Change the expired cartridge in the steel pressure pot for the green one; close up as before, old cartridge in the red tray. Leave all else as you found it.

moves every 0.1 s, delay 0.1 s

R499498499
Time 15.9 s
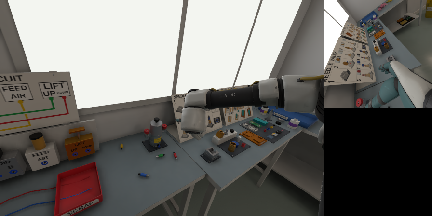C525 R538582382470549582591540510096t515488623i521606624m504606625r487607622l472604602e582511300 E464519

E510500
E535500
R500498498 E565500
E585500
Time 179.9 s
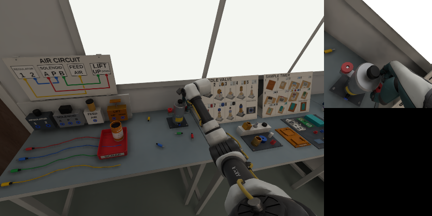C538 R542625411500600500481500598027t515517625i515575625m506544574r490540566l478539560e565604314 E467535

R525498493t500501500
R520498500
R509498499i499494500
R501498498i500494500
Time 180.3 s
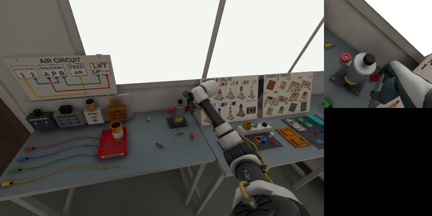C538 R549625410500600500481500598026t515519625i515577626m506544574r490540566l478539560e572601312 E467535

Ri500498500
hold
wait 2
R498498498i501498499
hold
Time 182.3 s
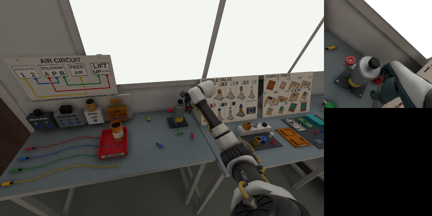C538 R547625411500600500481500598027t515519625i516579626m506544574r490540566l478539560e568602314 E467535

R482498519
R474498501i499500500
R482497480t503504500
R498498470t506508500i500501500
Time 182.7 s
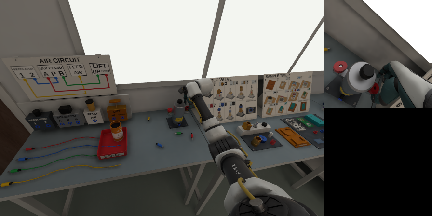C538 R541625416500600500481500598031t512513625i515575625m506544574r490540566l478539560e559603316 E467535

R517498478t502504500
R525498496t500501500
R518498517
R503498528t499499500i499494500
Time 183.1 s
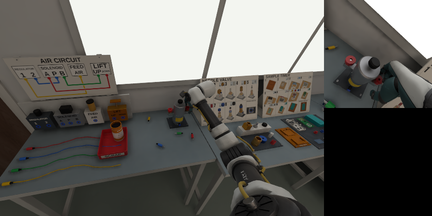C538 R547625411500600500481500598027t515519625i515579626m506544574r490540566l478539560e568602314 E467535

R482498518i500498500
R473498500
R482498480t504503500
R497498470t507507500
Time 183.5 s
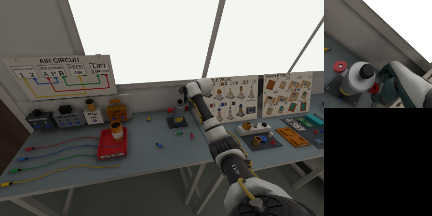C538 R541625416500600500481500598030t511514625i515575625m506544574r490540566l478539560e560603316 E467535

R517498479t503503500
R525498496t501501500
R518498517t499500500
R503498528
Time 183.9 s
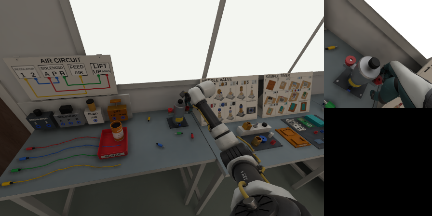C538 R547625411500600500481500598027t516519625i516579626m506544574r490540566l478539560e568602314 E467535

R482498519
R473498501
R482497480t504503500
R497498469t509506500
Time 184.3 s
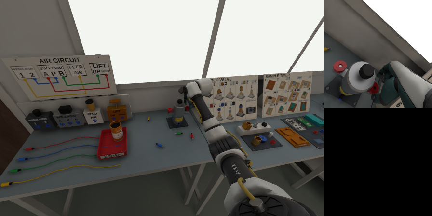C538 R541625416500600500481500598031t509513624i515575625m506544574r490540566l478539560e559603316 E467535

R516498478
R525498496t501501500
R518498517t499500500
R504499528
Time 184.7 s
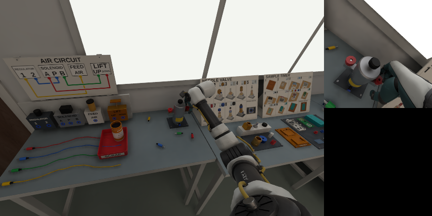C538 R547625411500600500481500598027t516519624i516578626m506544574r490540566l478539560e568602314 E467535

R482498518
R473497500
R482497480
R496497470t507507500
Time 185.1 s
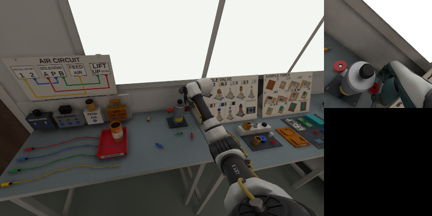C538 R541625416500600500481500598031t510513624i515575625m506544574r490540566l478539560e560603316 E467535

R516498478t503503500
R525498495t501501500
R520499509
R510499514
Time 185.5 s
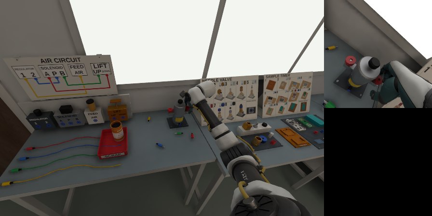C538 R547625411500600500481500598027t515519624i516579626m506544574r490540566l478539560e570602313 E467535

R500498510
hold
hold
hold
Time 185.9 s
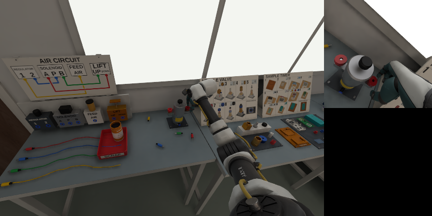C538 R548625414500600500481500598025t515519624i515575625m506544574r490540566l478539560e566601315 E467535

hold
hold
R499485498500500499500t500494500i500506500
R498472495501498497500t500482500i500518500
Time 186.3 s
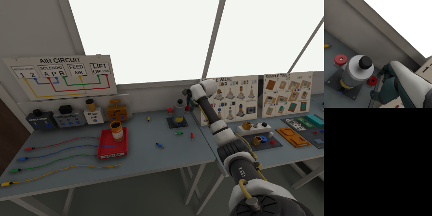C538 R548624414500600500481500598027t515518624i515576625m506544574r490540566l478539560e566601315 E467535

R495462485503495493500t500481500i500518500
R491460475504493488500
R488461470505491485500
R487464468505490484500
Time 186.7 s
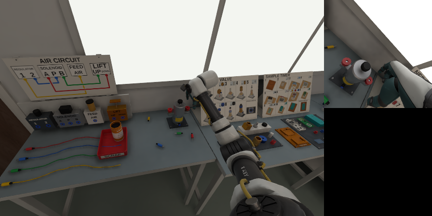C538 R545608406515599506472498596054t515499624i515594626m506544574r490540566l478539560e569600315 E467535

R487467467505490484500
R486469466504491485500
R487474467503492487500
R489480472503494490500
